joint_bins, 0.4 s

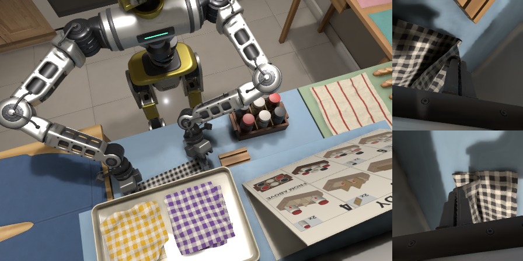R joints 88 51 -118 107 -139 46 -14, 511 -219 907, 55 7 -83, -82 -10 -56, 2. L joints 78 17 -112 105 27 -82 -137, 477 44 909, 69 9 -72, 62 44 65, 2. Torso joints 484. Base. Camera 713 -22 1849, -38 7 -92, 28 96 -4

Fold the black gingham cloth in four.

118 132 128 133 114 130 138 0 118 122 118 131 109 117 142 5 128 128 128 128
